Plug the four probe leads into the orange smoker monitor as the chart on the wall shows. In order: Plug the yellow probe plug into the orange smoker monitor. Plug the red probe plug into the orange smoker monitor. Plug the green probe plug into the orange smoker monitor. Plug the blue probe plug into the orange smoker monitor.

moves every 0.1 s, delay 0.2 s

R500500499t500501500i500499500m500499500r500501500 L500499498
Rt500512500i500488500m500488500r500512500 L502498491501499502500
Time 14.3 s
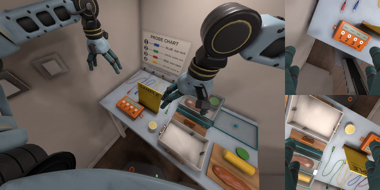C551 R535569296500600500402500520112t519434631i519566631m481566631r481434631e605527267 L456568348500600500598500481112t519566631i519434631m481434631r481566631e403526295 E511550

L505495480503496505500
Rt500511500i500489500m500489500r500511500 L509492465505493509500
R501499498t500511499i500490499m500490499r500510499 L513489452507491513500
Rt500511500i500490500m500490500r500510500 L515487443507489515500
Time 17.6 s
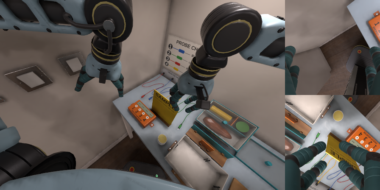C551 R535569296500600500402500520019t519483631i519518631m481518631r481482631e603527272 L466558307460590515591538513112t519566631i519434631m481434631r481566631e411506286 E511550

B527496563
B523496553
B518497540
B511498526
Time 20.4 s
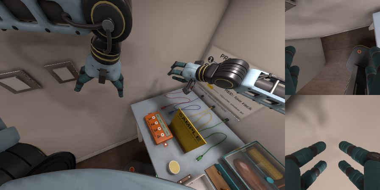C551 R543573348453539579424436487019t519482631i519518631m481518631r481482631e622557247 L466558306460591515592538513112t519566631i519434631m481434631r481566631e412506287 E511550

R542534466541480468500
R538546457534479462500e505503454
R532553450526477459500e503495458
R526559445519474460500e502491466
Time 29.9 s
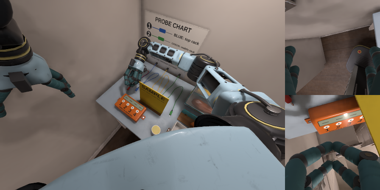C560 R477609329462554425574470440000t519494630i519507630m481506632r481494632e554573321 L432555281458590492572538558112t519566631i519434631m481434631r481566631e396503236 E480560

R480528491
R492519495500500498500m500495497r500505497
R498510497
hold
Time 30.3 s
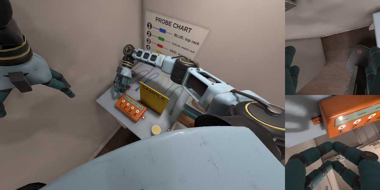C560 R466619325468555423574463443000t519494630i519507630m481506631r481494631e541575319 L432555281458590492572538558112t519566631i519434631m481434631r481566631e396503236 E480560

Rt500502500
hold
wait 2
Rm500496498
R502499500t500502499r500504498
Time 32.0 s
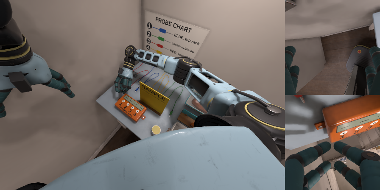C560 R471618327464560429574472439011t519486631i519513631m481515631r481485631e552574321 L432555281458591492572538558112t519566631i519434631m481434631r481566631e396503236 E480560

R558486517514503511500m500501500
R560488511512503510500t500499500i500501500
R559492503508502507500
R558498495505501504500m500499500r500501500
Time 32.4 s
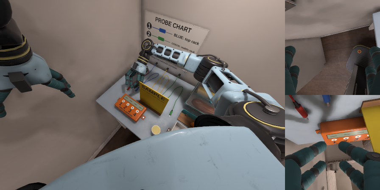C560 R489613334452566442573493432018t519483631i519517631m481519631r481481631e575572318 L432555281458590492572538558112t519566631i519434631m481434631r481566631e396503236 E480560

R556505488502501500500
R555513481500500498500
R550519478499500497500m500499500r500501500
R544524478
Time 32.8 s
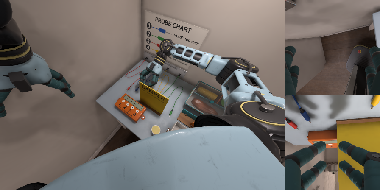C560 R509614332450568447572499431019t519482631i519517631m481518631r481482631e593569309 L432555281458590492572538558112t519566631i519434631m481434631r481566631e396503236 E480560

R533526482500500499500
R522526487502501500500
R512520492503501501500
hold
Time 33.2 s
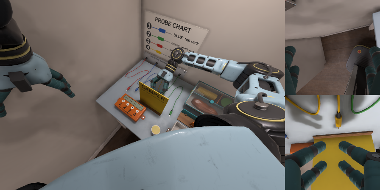C560 R522623325450569447572498430019t519482631i519518631m481518631r481482631e602567302 L432555281458590492572538558112t519566631i519434631m481434631r481566631e396503236 E480560

hold
hold
hold
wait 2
R499500498
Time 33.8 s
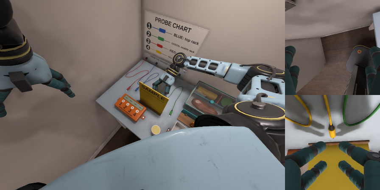C560 R523626325449569449571500430019t519482631i519518631m481518631r481482631e603567301 L432555281458590492572538558112t519566631i519434631m481434631r481566631e396503236 E480560

hold
hold
R499499499
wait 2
R500507499500496500500
R500514499500493500500
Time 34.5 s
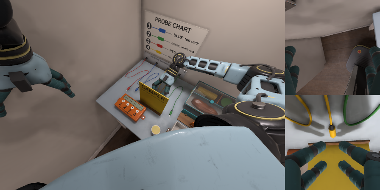C560 R523626324449569449571500430019t519482631i519518631m481518631r481482631e603567301 L432555281458590492572538558112t519566631i519434631m481434631r481566631e396503236 E480560

R500518499500493500500
R500516500500495500500
R500510499
hold
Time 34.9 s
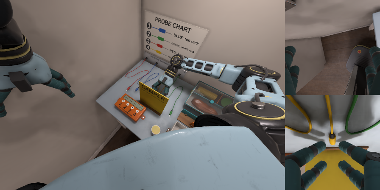C560 R523631324453569445576500435019t519482631i519518631m481518631r481482631e600570303 L432555281458590492572538558112t519566631i519434631m481434631r481566631e396503236 E480560

hold
R500500499
hold
hold
hold
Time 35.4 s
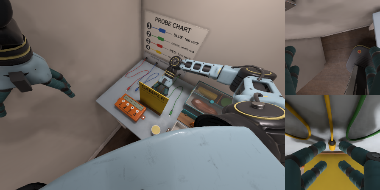C560 R523632325454569445577500436019t519482631i519518631m481518631r481482631e600571303 L432555281458590492572538558112t519566631i519434631m481434631r481566631e396503236 E480560

R500501499
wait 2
Rt500505500i500495500m500495500r500504500
hold
Rt500505500m500495500r500504500
R499501499501500500500t500505500i500494500m500495500r500504500
Rt500505500i500494499m500495500r500504500
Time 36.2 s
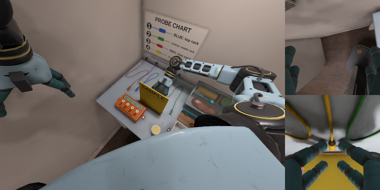C560 R523632325454569445577500436013t518486631i519516632m481514631r481485631e600571303 L432555281458590492572538558112t519566631i519434631m481434631r481566631e396503237 E480560

Rt500506500i500493499m500495500r500504500
Rt500501499i500498499m500495500r500504500
Rt500500499m500495500r500504500
Rr500504500
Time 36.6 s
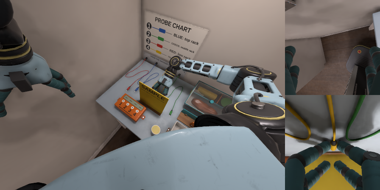C560 R523632325454570445577500436007t518491632i519514632m481509631r481490631e600571303 L432555281458590492572538558112t519566631i519434631m481434631r481566631e396503237 E480560

Rr500504500
Rt500503499i500495498m500496498r500503498
Rt500506498i500490497m500492496r500507497
R500500499r500507496
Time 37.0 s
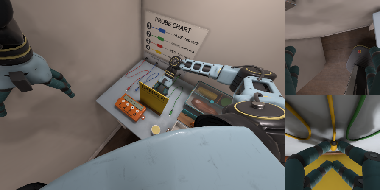C560 R523632325454570445577500436008t518490631i519515631m481506632r481492631e600571303 L432555281458590492572538558112t519566631i519434631m481434631r481566631e396503237 E480560

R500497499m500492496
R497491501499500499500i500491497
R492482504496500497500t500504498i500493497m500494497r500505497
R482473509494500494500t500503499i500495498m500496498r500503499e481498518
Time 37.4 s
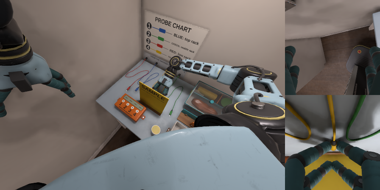C560 R523631325454570445577500436006t518491631i519513631m481505631r481493630e600570303 L432555281458590492572538558112t519566631i519434631m481434631r481566631e396503236 E480560

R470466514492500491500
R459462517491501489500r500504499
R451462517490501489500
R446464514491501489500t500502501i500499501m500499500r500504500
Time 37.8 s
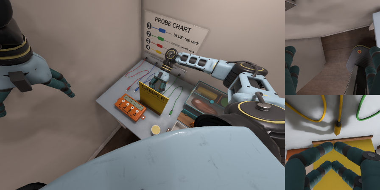C560 R515621329460568439576487436000t518494630i519509630m481505631r481492631e591570311 L432555281458590492572538558112t519566631i519434631m481434631r481566631e396503236 E480560

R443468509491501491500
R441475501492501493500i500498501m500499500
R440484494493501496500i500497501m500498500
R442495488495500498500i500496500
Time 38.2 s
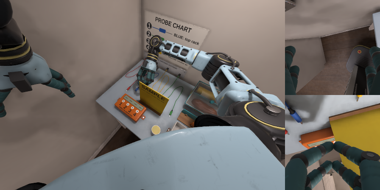C560 R496610333467565431573471438000t518495631i519509631m481506631r481493632e571569320 L432555281458590492572538558112t519566631i519434631m481434631r481566631e396503236 E480560

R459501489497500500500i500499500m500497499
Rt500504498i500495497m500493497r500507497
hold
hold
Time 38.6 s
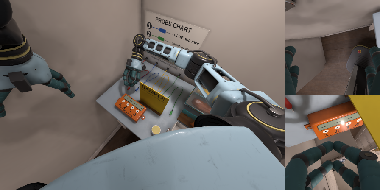C560 R480608330469562428572466440000t518495631i519508631m481506632r481493632e558570322 L432555281458590492572538558112t519566631i519434631m481434631r481566631e396503236 E480560

R511502502
R521504506501502500500t500501499i500497499m500496498r500504498
R536508509502503500500t500495500i500503500m500503499r500497499
R548510509502504501500t500488500i500509500m500510499r500490499
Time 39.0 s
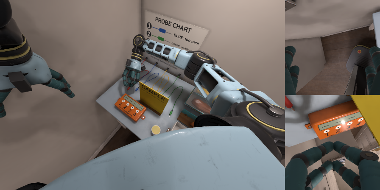C560 R483609331468562428572467439000t518495631i519508631m481506632r481494631e560570322 L432555281458590492572538558112t519566631i519434631m481434631r481566631e396503236 E480560

R557512505504504503500t500488501m500511500r500489500
R560514498506504504500i500507500
R559516488509503507500t500497500
R555518481512502509500
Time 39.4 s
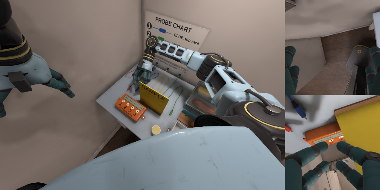C560 R500613333462564433570472434017t518483631i519516631m481516631r481484631e577571317 L432555281458590492572538558112t519566631i519434631m481434631r481566631e396503236 E480560

R548521478513501510500
R538522479513501510500
R526522484510501509500
R515518490508501507500
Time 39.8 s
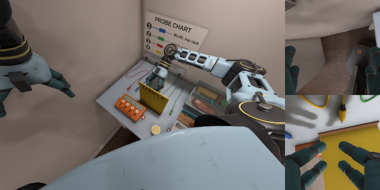C560 R517620327453569445570490429019t518483631i519518631m481518632r481482631e597569306 L432555281458590492572538558112t519566631i519434631m481434631r481566631e396503236 E480560

R507512495
R502505498502500502500
hold
hold
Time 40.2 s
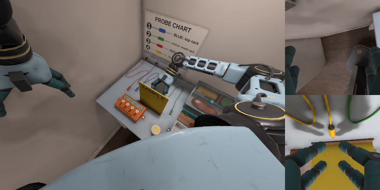C560 R521626325448569450570500428019t518483631i519518631m481518632r481482631e603567301 L432555281458590492572538558112t519566631i519434631m481434631r481566631e396503236 E480560

hold
R500507498500497500500
R500514499500493500500
R500518499500493500500
R500516499
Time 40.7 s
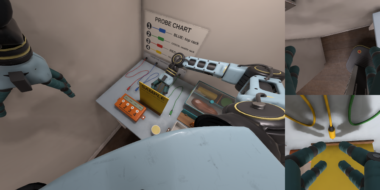C560 R521628325450569448572500431019t518483631i519518631m481518632r481482631e601569302 L432555281458590492572538558112t519566631i519434631m481434631r481566631e396503237 E480560

R500511499
hold
hold
R500499499
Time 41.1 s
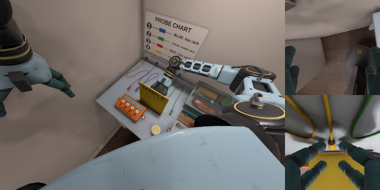C560 R521632325452569446574500433019t518483631i519518631m481518632r481482631e600571303 L432555281458590492572538558112t519566631i519434631m481434631r481566631e396503236 E480560

hold
hold
R500500499
R500501499
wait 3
R500499499i500500501
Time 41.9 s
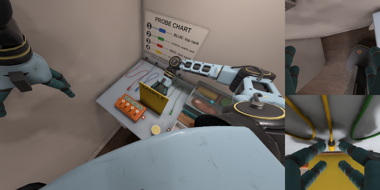C560 R522632325452569446574500433019t518483631i519517631m481518632r481482631e600571303 L432555281458590492572538558112t519566631i519434631m481434631r481566631e396503237 E480560

R500498499
R500498498
R499499498
R499501498
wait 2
